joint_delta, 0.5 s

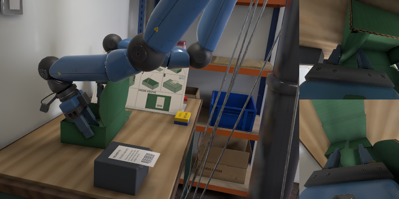R joints -11 8 91 6 -98 -80, 481 -115 91, 1 11 -99, -100 -3 -1, 57. L joints -10 26 55 15 -110 -162, 454 92 66, -52 -16 -84, 14 -99 9, 49. Torso joints 785. Base. Camera 85 902 437, 21 -93 -28, -97 -24 7

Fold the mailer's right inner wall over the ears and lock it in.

R500497488499508499502 L488552372443521486451 B500500500
